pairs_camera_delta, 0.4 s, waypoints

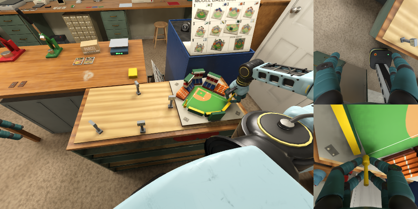R 445 -39 684, 19 52 84, -47 -70 54, 11, tips 19 -13 130, 19 14 131, -19 6 130, -19 -6 130. L -480 110 332, 0 61 79, 85 -42 32, 112, tips 19 66 131, 19 -66 131, -19 -66 131, -19 66 131. Base. Head -32 53. Camera 579, 0 -61 -80

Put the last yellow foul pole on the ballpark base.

R: position x=+1 y=+7 z=+9 rotation rx=+0.0 ry=-0.1 rz=+0.0 grip=-11 thumb thumb_x=+0 thumb_y=+6 thumb_z=-2 index index_x=-2 index_y=-8 index_z=-3 middle middle_x=+0 middle_y=-6 middle_z=-3 ring ring_x=+0 ring_y=+6 ring_z=-3 | L: position x=+0 y=+0 z=+0 rotation rx=+0.1 ry=+0.0 rz=+0.0 | base forward=+0 left=+0 turn_left=+0.0 | head pan=+1.0 tilt=+0.0
